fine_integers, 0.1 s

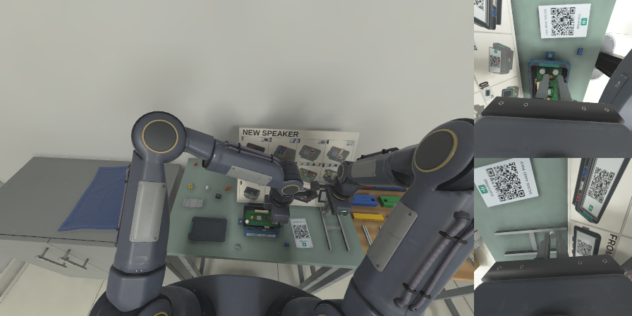R 414 -309 38, 0 0 -100, 100 0 0, 11. L 355 -105 80, 0 0 -100, -100 1 0, 16. Base. Camera 52 2 696, 68 5 -73, 7 -100 0
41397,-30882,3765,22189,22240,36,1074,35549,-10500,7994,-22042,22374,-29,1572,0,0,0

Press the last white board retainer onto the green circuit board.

41002,-26684,6181,22184,22253,-6,0,37761,-6335,9233,-21648,22756,-9,2672,3,-1,1
